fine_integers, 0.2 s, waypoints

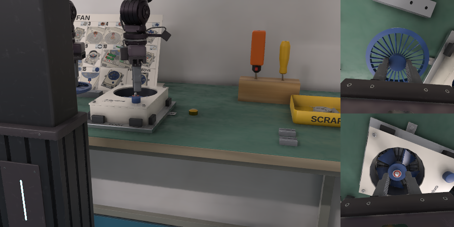R 326 -46 81, 0 0 -100, -91 -41 0, 36. L 324 178 77, 0 0 -100, 18 -98 0, 37. Base. Camera -676 -403 337, 92 24 -31, 25 -97 0
32560,-4622,8118,26403,-17008,-31,3613,32408,17752,7737,31276,2842,-1,3703,0,0,0

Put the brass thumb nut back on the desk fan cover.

32806,-7771,9869,27314,-15477,-37,4213,32392,17703,7751,31276,2844,14,2749,5,-6,1
